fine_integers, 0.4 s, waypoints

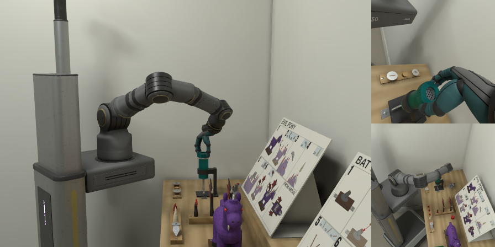R 398 -126 177, 0 -1 -100, 13 99 -1, 44, tips 13 11 104, 20 67 105, 6 68 105. Base. Camera -657 -1263 540, 64 76 -15, 76 -64 0
39780,-12632,17743,-2008,-31321,205,4379,1287,1100,10432,1979,6720,10498,567,6759,10492,0,0,0

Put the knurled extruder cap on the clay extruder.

39849,-12619,17643,-16475,-26758,-23,2892,1496,3268,10031,1873,5805,10397,546,5708,10304,9,-14,-1
